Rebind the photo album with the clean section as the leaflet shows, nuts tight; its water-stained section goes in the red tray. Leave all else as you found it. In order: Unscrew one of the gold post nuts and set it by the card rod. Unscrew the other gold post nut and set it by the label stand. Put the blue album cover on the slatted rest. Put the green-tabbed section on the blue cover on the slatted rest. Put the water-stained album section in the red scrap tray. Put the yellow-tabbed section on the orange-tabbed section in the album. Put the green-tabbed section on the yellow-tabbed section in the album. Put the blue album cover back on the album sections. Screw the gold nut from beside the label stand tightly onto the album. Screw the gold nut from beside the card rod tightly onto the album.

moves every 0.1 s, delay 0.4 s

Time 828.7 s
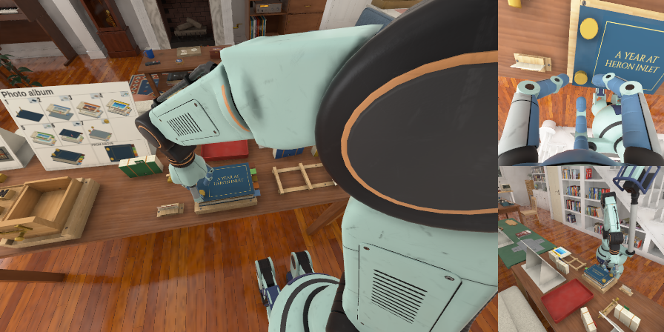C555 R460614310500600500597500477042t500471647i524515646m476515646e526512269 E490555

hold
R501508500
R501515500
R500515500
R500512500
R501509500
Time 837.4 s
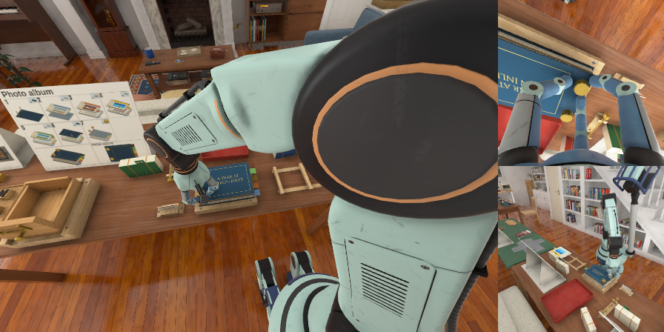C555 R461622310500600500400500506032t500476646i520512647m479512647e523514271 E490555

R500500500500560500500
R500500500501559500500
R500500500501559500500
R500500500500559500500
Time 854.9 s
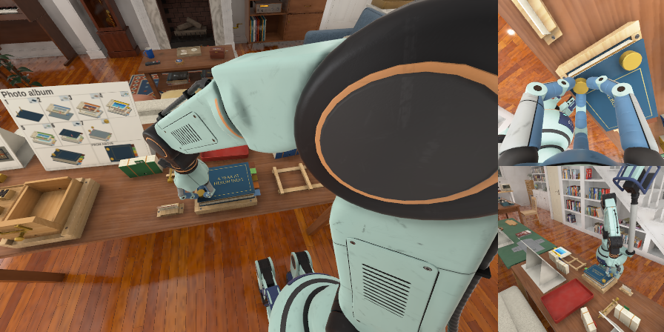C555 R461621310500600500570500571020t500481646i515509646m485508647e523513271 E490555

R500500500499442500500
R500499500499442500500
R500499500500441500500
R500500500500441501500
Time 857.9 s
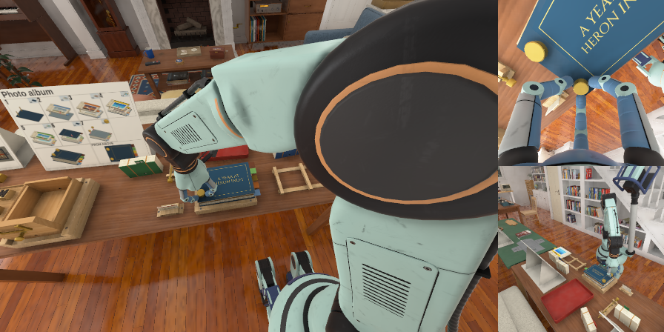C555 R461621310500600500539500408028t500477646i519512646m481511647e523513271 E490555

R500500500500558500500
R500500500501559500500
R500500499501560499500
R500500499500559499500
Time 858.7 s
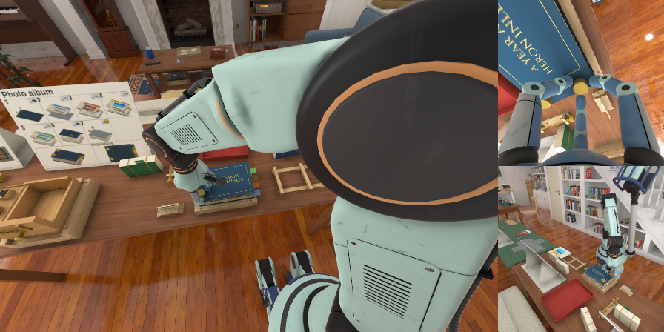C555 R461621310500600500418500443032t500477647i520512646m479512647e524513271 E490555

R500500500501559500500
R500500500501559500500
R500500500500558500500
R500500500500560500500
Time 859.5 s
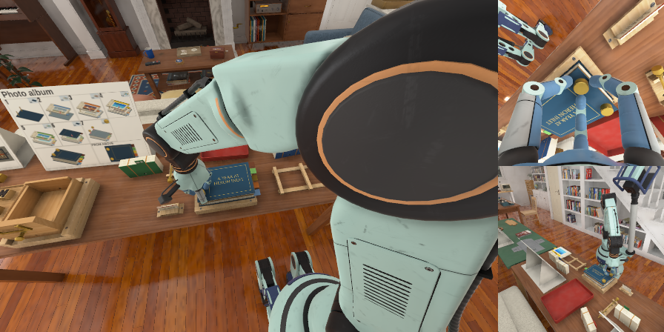C555 R461621310500600500461500592032t500477647i520512646m479512647e524513271 E490555

R500500500501560499500
R500500500500560500500
R500500500500560500500
R500500500501560500500
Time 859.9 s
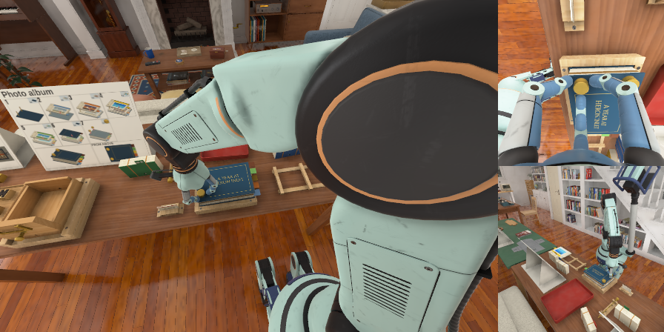C555 R461621310500600500547500588032t500477647i520512646m479512647e524513271 E490555

R500500500501554500500t500505500i496498500m505497500
R500500500500535500500
Rt500506500i496498500m505497500
Rt500506500i496498500m506497500
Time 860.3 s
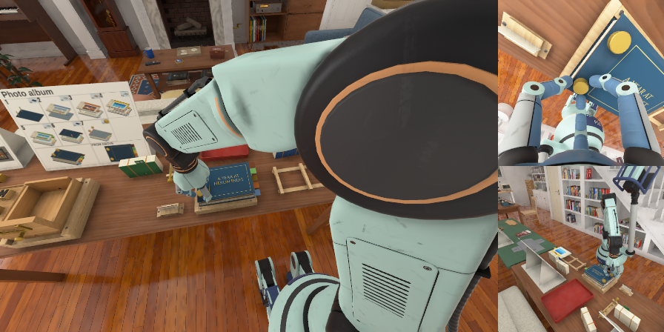C555 R461621310500600500598500518032t500477647i520512646m479512647e523513271 E490555

Rt500500499i496498500m501500499
Rt500504498i497498498m505497497
Rt500508496i492495495m510494494
Rt500511495i488493493m513492493
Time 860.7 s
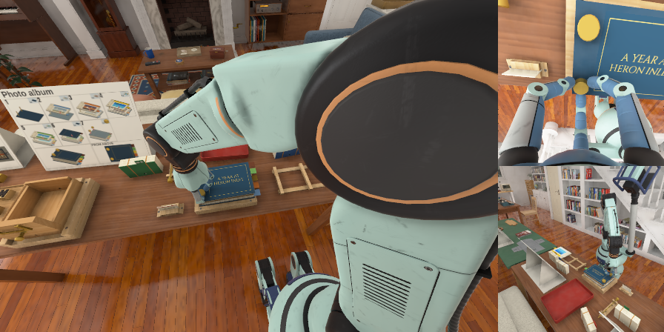C555 R461621310500600500597500476023t500481647i517510647m483509648e524513271 E490555

R500500500500496500500t500509496i491495495m510494495
R500500500500476500500
R500499500500455500500t500508497
R500499500500445500500i491494496m511494495
R501499500500443500500t500509496i490493495m513494494
R501500500500442500500t500511495i489492494m514493493
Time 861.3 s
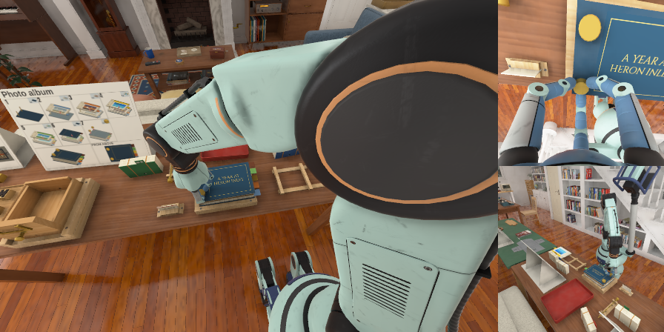C555 R461621310500600500598500479020t500482646i516509646m484509646e524513271 E490555

R500500500499442500500m515493493
R500499500499441500500i488492494
R500499500499442501500m515494493
R500500500500442501500i488491494
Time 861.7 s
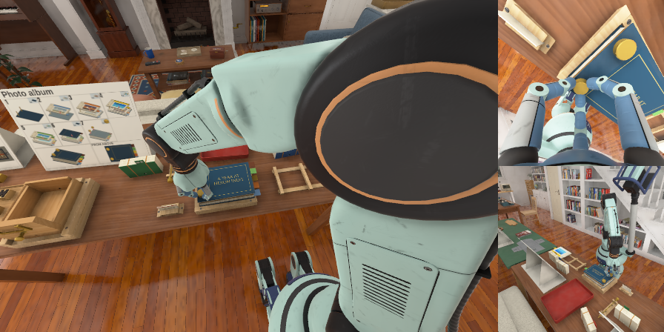C555 R461621310500600500586500551020t500482647i515510646m484508646e524513271 E490555

R500500500500442500500
R500499500500442500500
R500500500499441500500
R500500500499442500500
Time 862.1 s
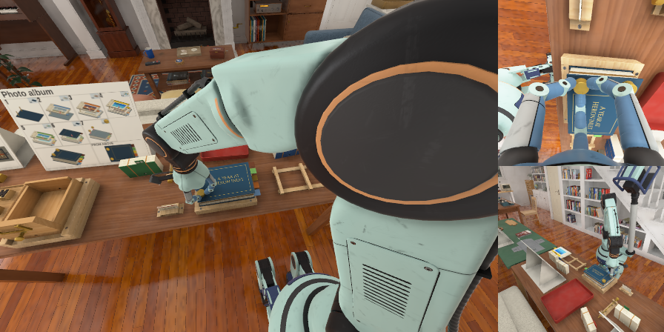C555 R461621310500600500516500599019t500483646i515510646m484508647e524513271 E490555

R500500500500443500500
R500500500500443500500
R500499500499442500500
R500500500499443500500
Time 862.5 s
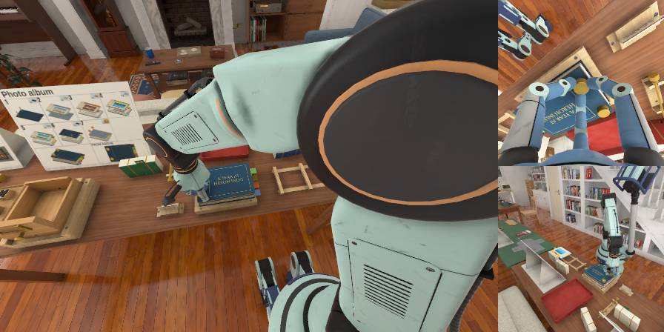C555 R461621310500600500434500575019t500483646i515509646m485508647e524513271 E490555

R500500500500442500500
R500499499500443500500
R500500499500443500500
R500500500500443500500
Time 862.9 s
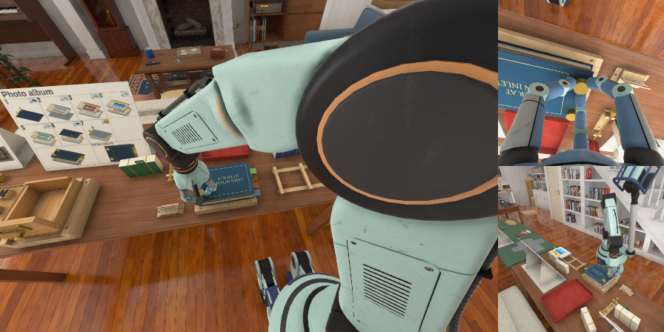C555 R461621310500600500400500499019t500483646i515509646m485508647e524513271 E490555

R500500500499442500500
R500500500499443500500
R500500500500443501500
R500499500500442501500
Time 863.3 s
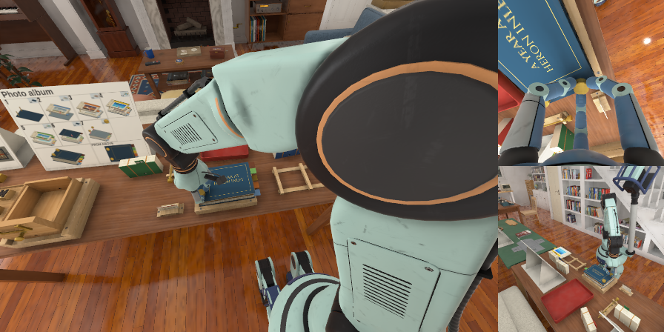C555 R461621310500600500436500423019t500483646i516509646m485509647e524513271 E490555

R500499500500445500500
R500499500500467500500
R500498500500489500500
R501496500500498500500t500509496i489492493m511494494
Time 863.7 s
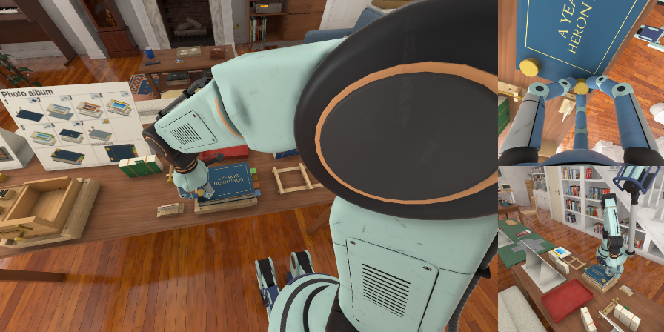C555 R461621310500600500517500402019t500483646i516509646m485509646e524513271 E490555

R500496500t500507497i491494495m509495496
hold
R500499500
hold
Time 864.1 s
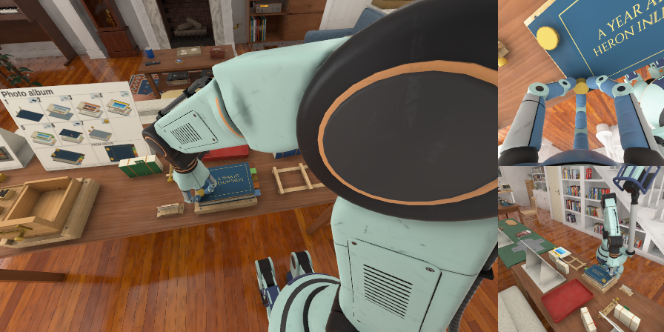C555 R461620310500600500564500424019t500483646i516509646m485509646e524513270 E490555

hold
hold
hold
hold
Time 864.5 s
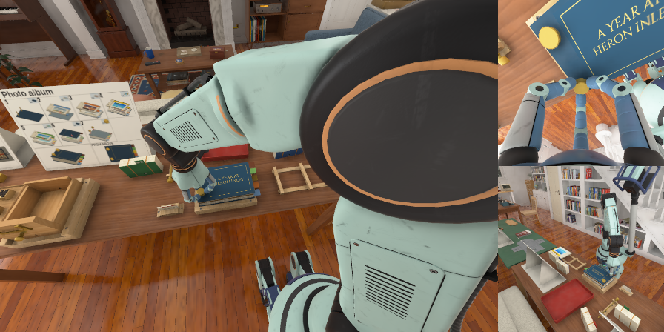C555 R461619310500600500565500424020t500483646i516509646m485509647e524513270 E490555

R500501500
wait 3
R500494500
R498488500
R489487502
R477489505
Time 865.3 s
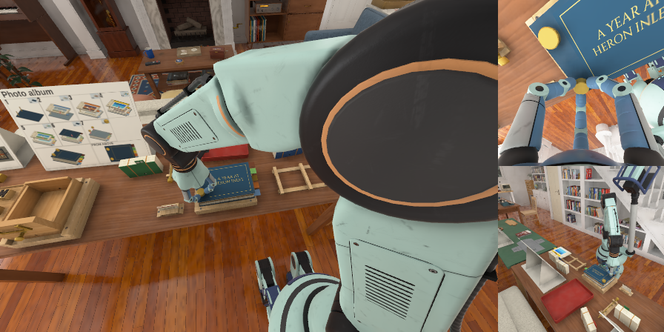C555 R461619310500600500565500424020t500483646i516509646m485509647e524513270 E490555

R466494507
R461499508
R459501509500501500500
R459500508
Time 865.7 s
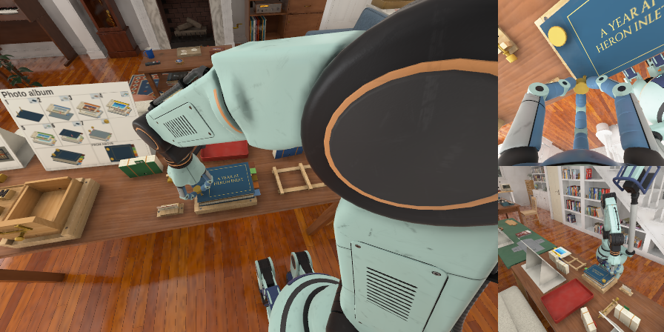C555 R457615311500600500565500424020t500483646i516509646m485509647e524513270 E490555

R459501508i489493494m510495495
R460505508t500509496i488493493m511494494
R466513507t500510496i487492493m513493494
R475521505t500511495i487492492m513493493
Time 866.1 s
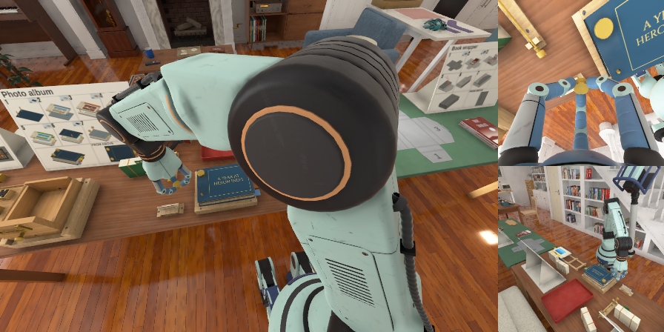C555 R440614314501600500564499423020t500483646i516509646m485509647e513520274 E490555

R486527503
R494530502t500509496i489493494m511494494
R499531501t500510496i488492494m513494494
R500529500t500507497i491494496m509496496
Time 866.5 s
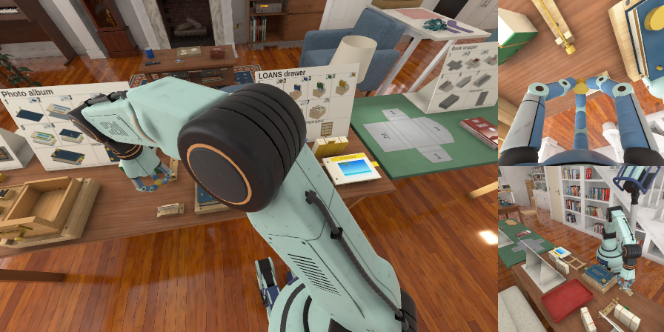C555 R425618318501600500564499423019t500483647i516509646m485508647e500531278 E490555

R501522500t500509496i490493495m511495495
R501515500t500508497i491494496m509495496
R500510500i490494495
R500508500
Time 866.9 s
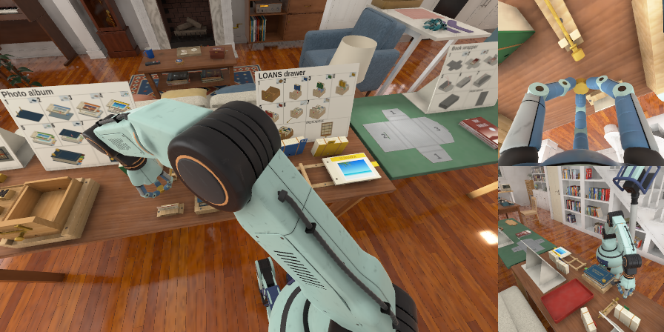C555 R422631318501600500564500423019t500483647i516509646m485508647e494537280 E490555

hold
hold
R500500500
hold
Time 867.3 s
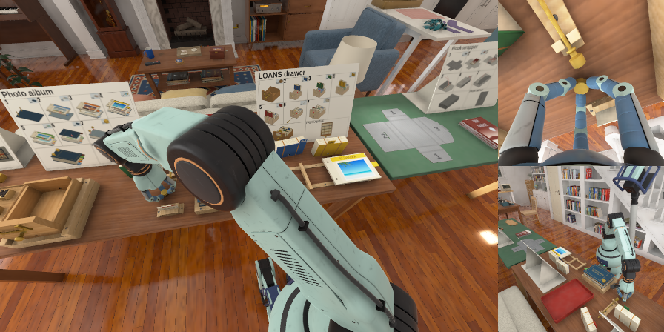C555 R422637318500600500564500423020t500483647i516509646m485508647e493540281 E490555

Rt500506498i493495497m507497497
Rt500502499i498498499m502499499
Rt500499500i501501500m499501500
Rt500497500i503502500m497502500
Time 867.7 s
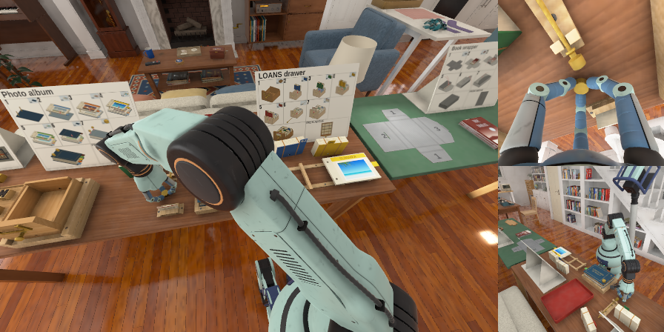C555 R422638318500600500564500423020t500483647i516509646m485508647e492540282 E490555

Rt500495500i504503500m496502500
Rt500489499i509505500m491505500
Rt500492499i505503500m493504499
Rm495503500
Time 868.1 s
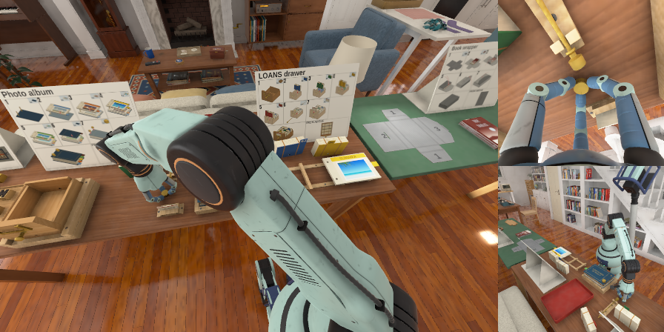C555 R422638318500600500564500423023t500481647i517510646m484509647e492540282 E490555

hold
hold
Rt500501500
hold
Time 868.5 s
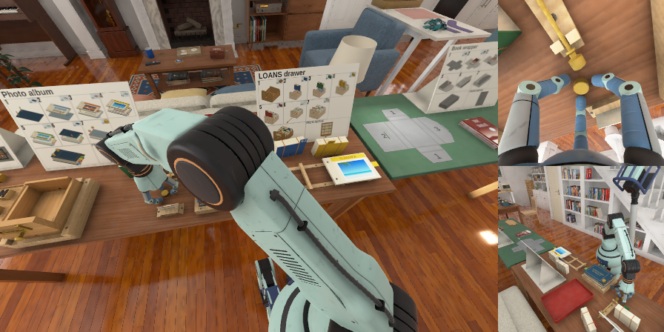C555 R422638318500600500564500423039t500472646i524514646m476513646e492540282 E490555

hold
R500493500
R500485500
R500476500
R500470500500501500500
R500466500500502500500
R500465500500504500500
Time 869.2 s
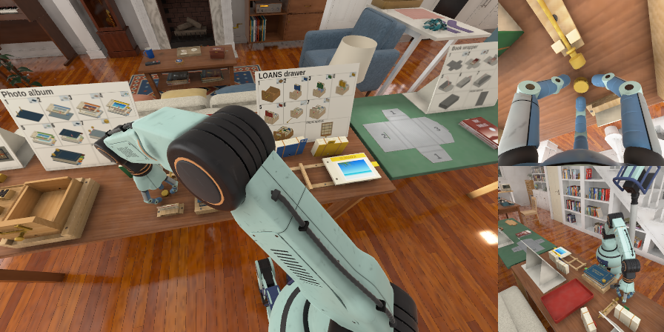C555 R422636318500600500564500423040t500472646i524514646m475514647e493540281 E490555

R502472500500510500500
R504480501500519500500
R507485503500532500500
R509490504500544499500
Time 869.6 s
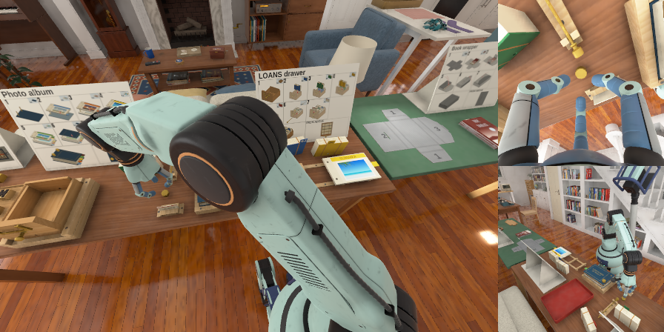C555 R422622318500600500562501422040t500472646i524514646m475514647e495535280 E490555

R511494504500551499500
R511498504500554500500
R512500504500554500500
R512500504500555500500
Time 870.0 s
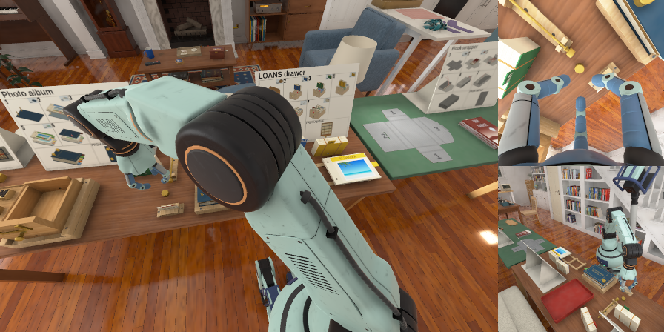C555 R424614319500600500529501404040t500472646i524514646m475514647e499532278 E490555

R511500503500555499500
R511500503500555499500
R512500504500554500500
R512500504501555500500
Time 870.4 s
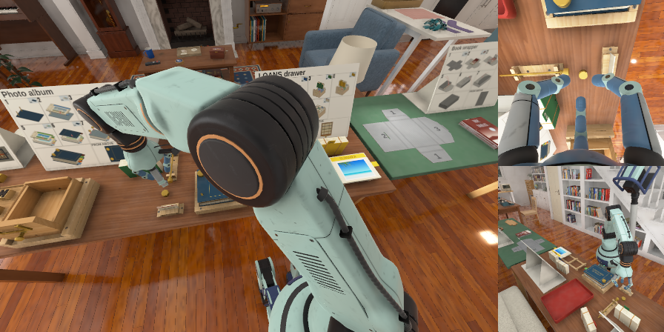C555 R430613321500600500451500413040t500472646i524514646m475514647e502529279 E490555

R511500504500554499500
R511500504500555500500
R512500504500556500500
R512499504500554500500
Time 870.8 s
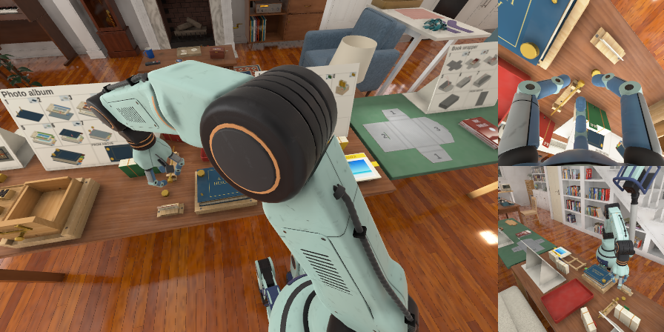C555 R435613322500600500403500478040t500472646i524514646m475514647e505527279 E490555

R512500504500555499500
R511500504500556499500
R511500504501555500500
R512500504501555500500
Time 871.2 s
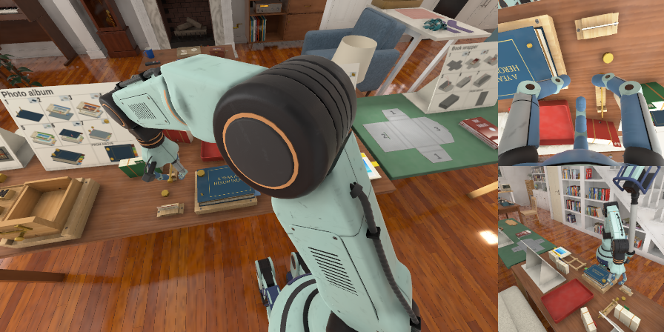C555 R439613324500600500417500556040t500472646i524514646m475514647e509525279 E490555

R512500503500555500500
R512500503500555499500
R511500504500555499500
R512500504500556500500
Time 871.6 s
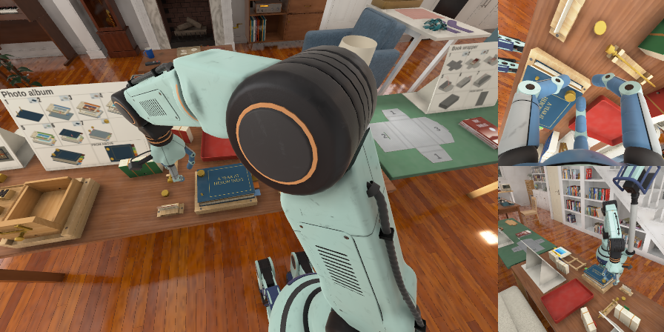C555 R445613326500600500486500599040t500472646i524514646m475514647e512523279 E490555

R512500504501554500500
R511499504501555499500
R511500504500555499500
R511500504500553500500
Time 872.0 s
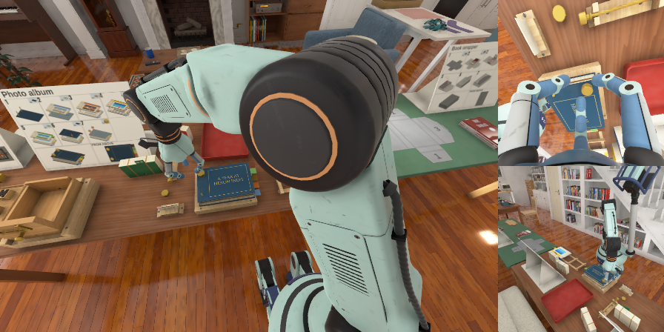C555 R450613327500600500564500577040t500472646i524514646m475514647e515521279 E490555

R510502503501545500500
R508504502501535500500
R504504501500520500500
hold
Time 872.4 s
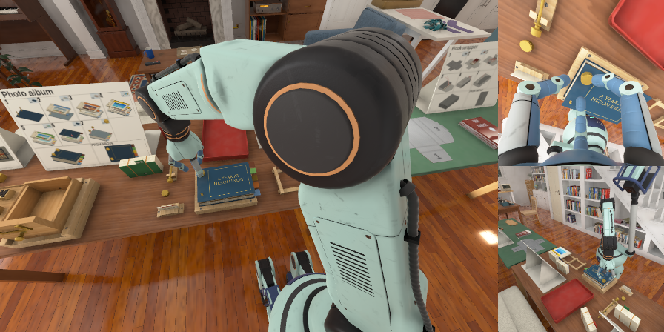C555 R455613329500600500600500505040t500472646i524514646m475514647e518520279 E490555

hold
hold
hold
hold
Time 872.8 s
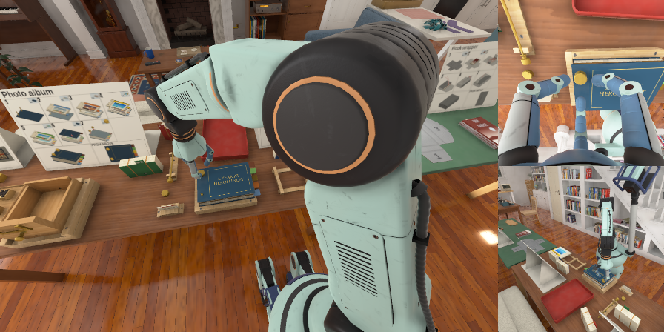C555 R457614330500600500593500463040t500472646i524514646m475514647e519519278 E490555

hold
R499507500
R499514500
R500514500
R500511500
R500508500
R500507500
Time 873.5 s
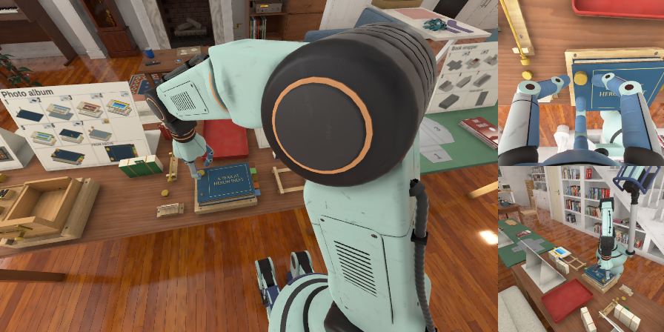C555 R457616330500600500593500463040t500472646i524514646m475514647e519519279 E490555

R500505500
hold
hold
Rm501500500
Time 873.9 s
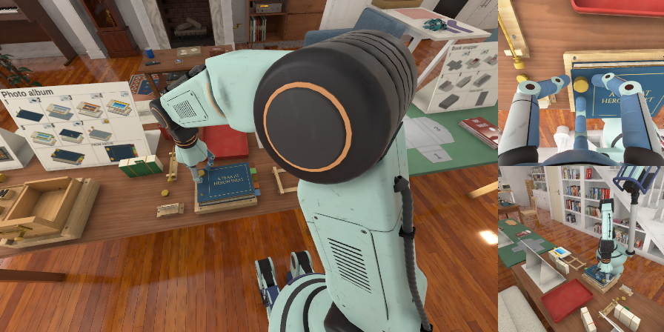C555 R457621330500600500593500463040t500472646i524514646m475514647e518521280 E490555

Rt500504501i496498501m505497500
hold
Rt500504500i496498500m505497500
Rt500506500i495497500m505497500
Rt500506500i495497500m505497500
Rt500505500i495497500m505497500
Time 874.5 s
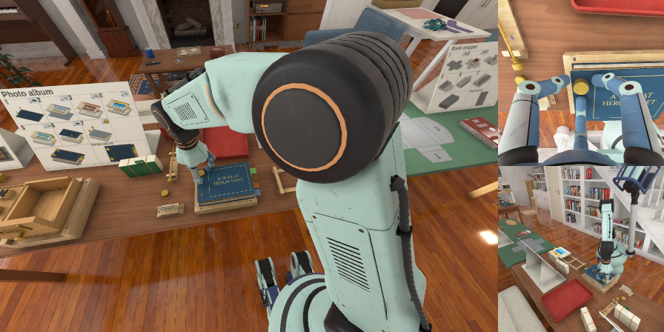C555 R457622330500600500593500463038t500473646i523514646m476514647e517521280 E490555

R500500500t500506500i495497500m505497500
Rt500501499i494497499m501500499
Rt500506497i492495496m508496496
Rt500512494i485491491m515491491
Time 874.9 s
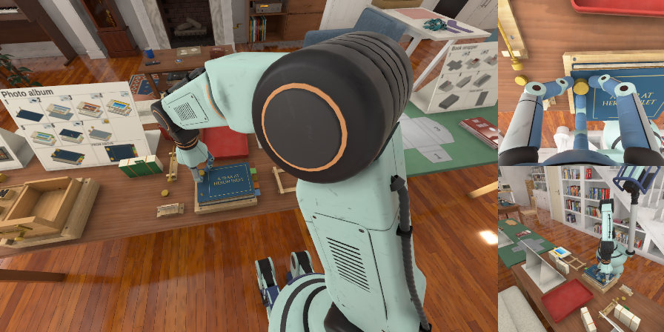C555 R457622330500600500593500463025t500480647i518511647m482510647e517521280 E490555

R500501500500496500500t500515493i483490490m518490490
R500500500500476500500t500512495i487492492m515492492
R500500500500453500500i488492493
R500500500500443500500i488490493
R500500500499441500500t500512494i488488492m518494491
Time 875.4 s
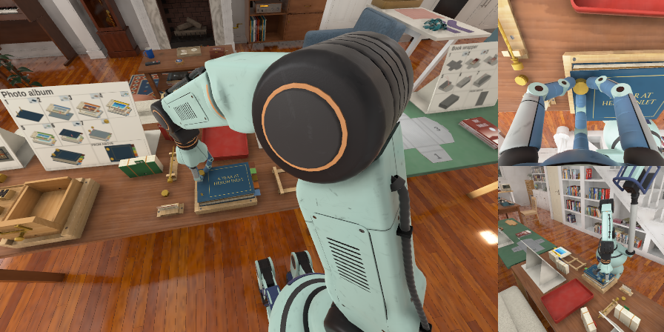C555 R457622330500600500593500463020t500482647i515509647m484509647e517521280 E490555

R500500500499441500500t500514493i486486490m520494490
R500500500500440501500t500516492i485485489m521493489
R500499500500440501500t500516492i486485490
R501500500499441500500i488486491
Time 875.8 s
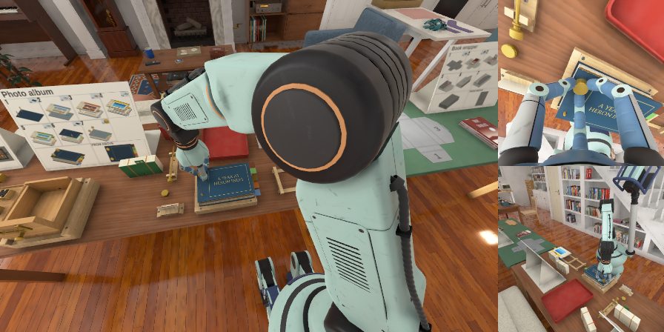C555 R457622330500600500598500520019t500482647i513511646m484506646e517521280 E490555

R500500500499440500500t500514493i488488492m520494490
R500499500500441500500t500516492i485487490m520492489
R500499500500440500500
R500499500500439500500
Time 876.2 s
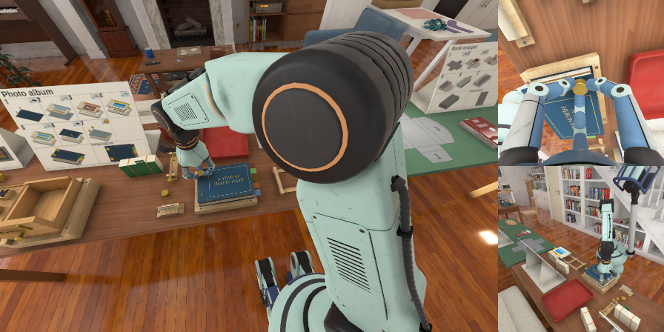C555 R457622330500600500546500589019t500482647i513509646m484507646e517521280 E490555

R500499500500440500500
R500499500500442500500
R501499500499441500500
R501499501499441500500
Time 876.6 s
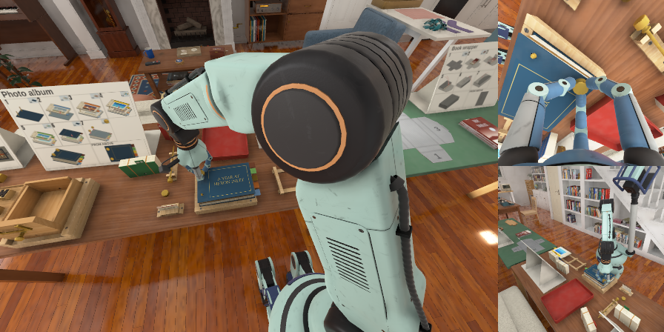C555 R457622330500600500459500591019t500482646i515509646m486508646e517521280 E490555

R500499501500441500500
R500499500500440500500m518490490
R500499500500441500500
R500499500499441500500
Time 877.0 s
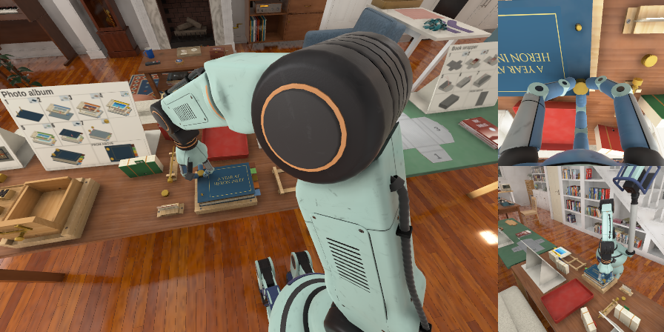C555 R457622330500600500403500525018t500482646i515509646m486509646e517521280 E490555

R500499500499440500500
R500499500500441500500
R500499500500440501500m517489490
R500499500500445501500
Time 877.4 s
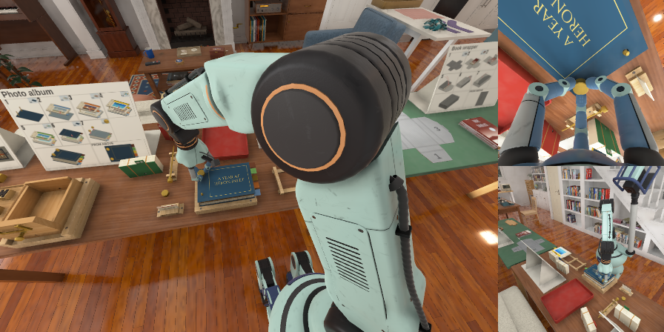C555 R457622330500600500419500442018t500482646i515508646m486509646e517521280 E490555

R500499500500466500500
R500499500500488500500
R500499500500498500500t500514494i486489492m514491492
Rt500512494i488490493m512492493
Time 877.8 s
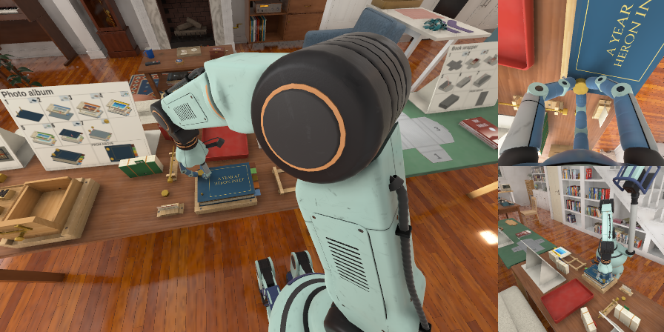C555 R457622330500600500496500400018t500482646i515508646m486508646e517521280 E490555

Rt500513494
hold
hold
hold
